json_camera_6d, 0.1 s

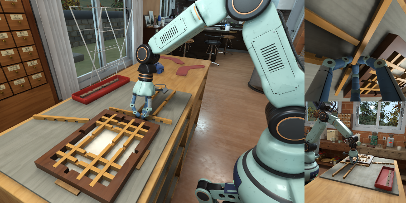R -46 56 698, -12 95 28, -38 22 -90, 13, tips 0 -16 146, 11 8 145, -11 8 145. Base. Camera 1275, 3 -87 -49
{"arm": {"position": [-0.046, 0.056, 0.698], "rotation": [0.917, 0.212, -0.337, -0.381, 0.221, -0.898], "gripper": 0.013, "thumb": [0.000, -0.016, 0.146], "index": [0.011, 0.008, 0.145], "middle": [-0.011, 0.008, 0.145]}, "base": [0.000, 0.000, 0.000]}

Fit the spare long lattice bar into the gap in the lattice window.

{"arm": {"position": [-0.045, 0.045, 0.692], "rotation": [0.917, 0.212, -0.337, -0.381, 0.221, -0.898], "gripper": 0.000, "thumb": [0.000, -0.011, 0.144], "index": [0.010, 0.006, 0.144], "middle": [-0.008, 0.004, 0.143]}, "base": [0.000, 0.000, 0.000]}
